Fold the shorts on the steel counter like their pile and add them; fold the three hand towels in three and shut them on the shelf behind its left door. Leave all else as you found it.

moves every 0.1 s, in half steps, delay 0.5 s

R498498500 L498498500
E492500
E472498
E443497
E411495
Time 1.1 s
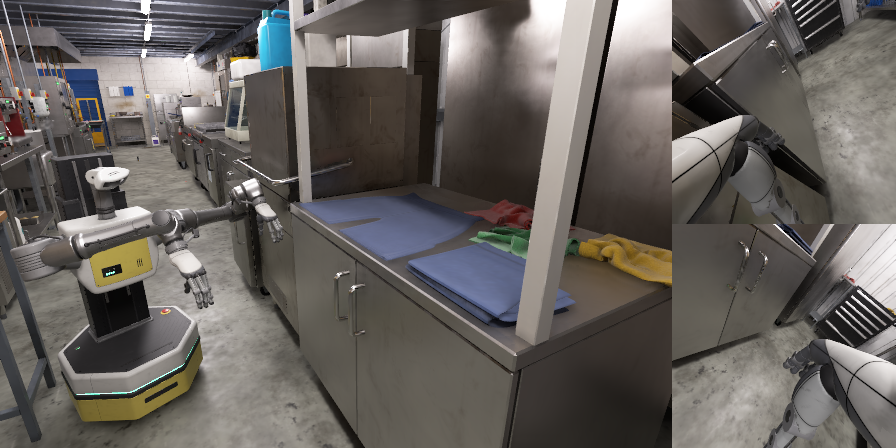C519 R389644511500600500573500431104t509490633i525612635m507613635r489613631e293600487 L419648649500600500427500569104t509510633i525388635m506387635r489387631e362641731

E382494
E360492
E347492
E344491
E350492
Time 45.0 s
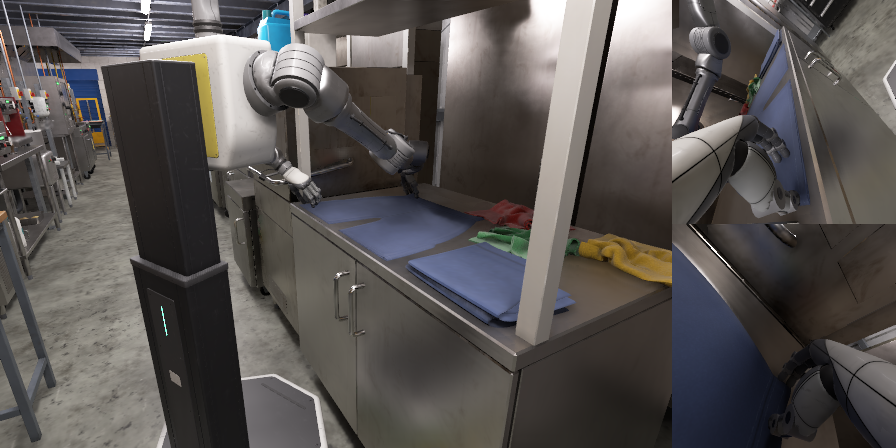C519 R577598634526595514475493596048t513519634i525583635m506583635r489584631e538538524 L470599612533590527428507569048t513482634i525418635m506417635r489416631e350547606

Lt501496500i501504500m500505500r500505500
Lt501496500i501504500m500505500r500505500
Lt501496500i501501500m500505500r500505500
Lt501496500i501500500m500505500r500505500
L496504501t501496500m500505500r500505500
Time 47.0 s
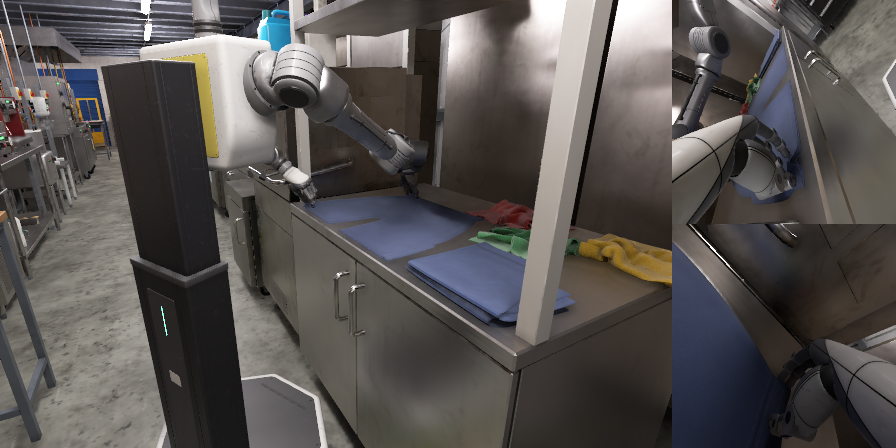C519 R577598634526595514475493596048t513519634i525583635m506583635r489584631e538538524 L470599612533590527428506569012t517460635i524418635m506446636r489448632e350547606

Lt504466484i499518497m499513493r500493500
Lt505463481i499519495m499514492
L496504498t504467482i499514496m497516491
Lt502477487i499511497r500501500
L496504498t501481489m500502499
L499506498t501482489
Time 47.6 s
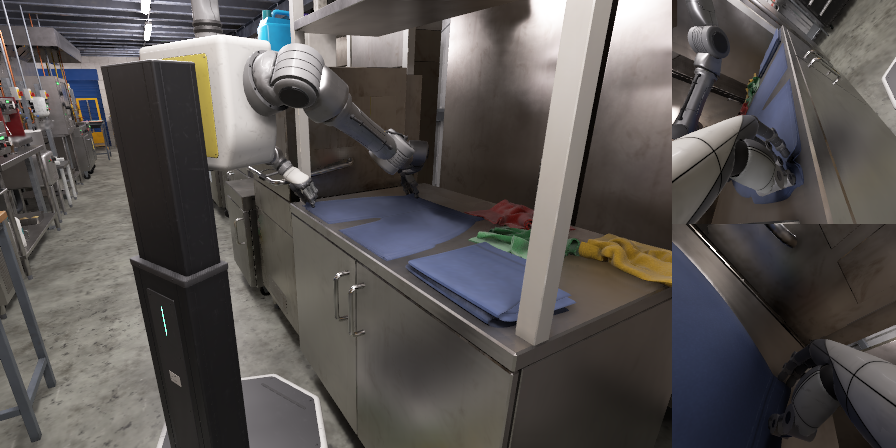C519 R577598634527595514475493596048t513519634i525583635m506583635r489584631e538538524 L470599612533590527428506569008t517457635i524419635m507445637r489441632e351547606

Lt501482489m500501500
Lt501482489
Lt501482489
Lt501482489
Lt501482489
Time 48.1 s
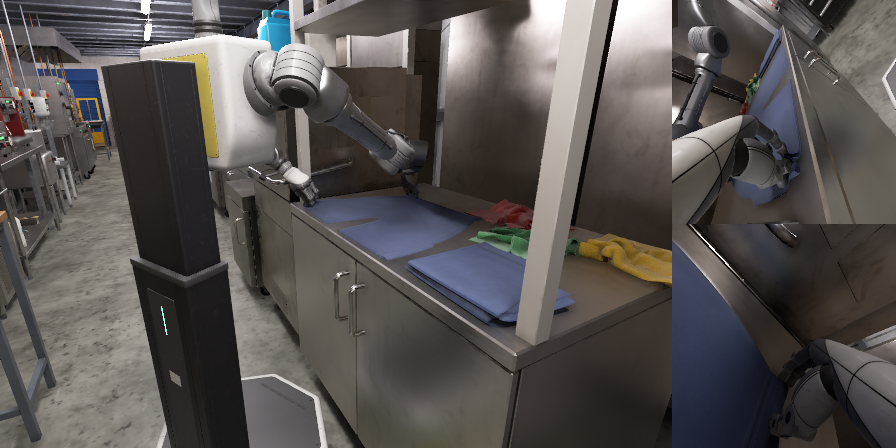C519 R577598634527595514475493596048t513519634i525583635m506583635r489584631e538538524 L470599612533590527428506569000t521440629i524426634m506458630r489440632e351547606

Lt501482489
Lt501482489
Lt501482489
Lt501482489
Lt501482489
Lt501482489
Lt501482489
Lt501482489
Lt501482489
Lt501482489
Lt501482489
Lt501482489
Lt501482489
Lt501482489
R499500496 Lt501482489
R501504492497502500500 Lt501482489
R501506492496502498500 Lt501482489
Lt501482489
Lt501482489
Lt501482489
Lt501482489
R500500497 Lt501482489
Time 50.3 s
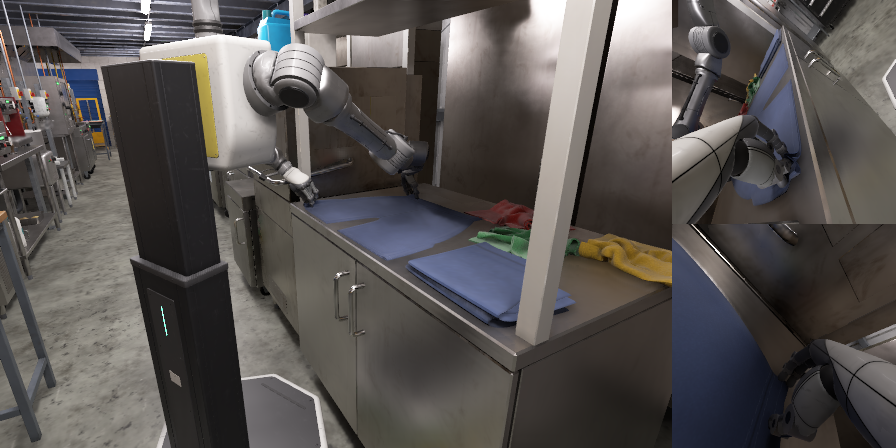C519 R578598633527596512475495597048t513519634i525583635m506583635r489584631e538538524 L470599612533590527428506569000t521440629i524426634m506458631r489440632e351547606

Lt501482489
R499502498 Lt501482489
Rt500499500 Lt501482489
R499502496 Lt501482489
Lt501482489
Rt500500501 Lt501482489
R499504496 Lt501482489
